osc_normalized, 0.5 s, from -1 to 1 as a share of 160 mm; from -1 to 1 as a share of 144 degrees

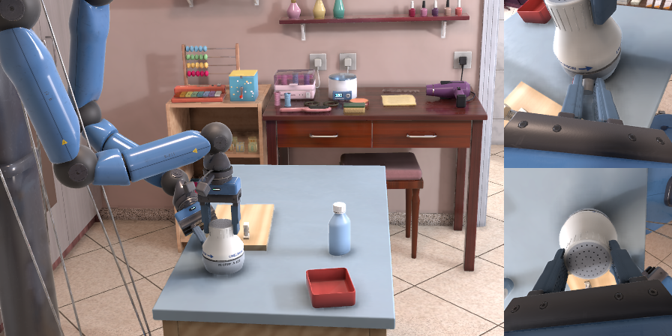R 433 -16 109, 0 0 -100, -100 -2 0, 60. L 391 41 34, 60 -62 -50, -80 -50 -34, 18. Base. Camera 876 -1604 830, -21 92 -33, 98 21 -4

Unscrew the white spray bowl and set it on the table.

[0.002, 0.001, 0.003, 0.001, -0.002, 0.416, -0.02, 0.000, 0.000, 0.000, 0.000, 0.000, 0.000, 0.99, 0.000, 0.000, 0.000]
